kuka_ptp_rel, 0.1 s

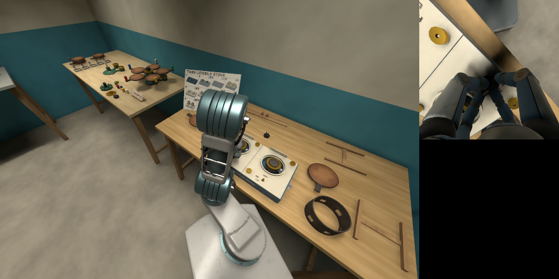R joints -17 56 -1 137 0 44 -71, 418 -114 80, 0 -1 -100, 85 52 0, 7, tips 0 -13 155, 28 0 157, 0 13 154, -24 0 157. Torso joints 597. Base. Head -19 48. Camera 15 137 718, 63 -22 -74, -32 -95 0

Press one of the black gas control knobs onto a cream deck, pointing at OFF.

GRIP(3.3)
SET_thumb({thumb_x 0.0, thumb_y -6.0, thumb_z 2.0})
SET_index({index_x 13.0, index_y 0.0, index_z 4.0})
SET_middle({middle_x 0.0, middle_y 9.1, middle_z 4.1})
SET_ring({ring_x -13.1, ring_y 0.0, ring_z 4.0})
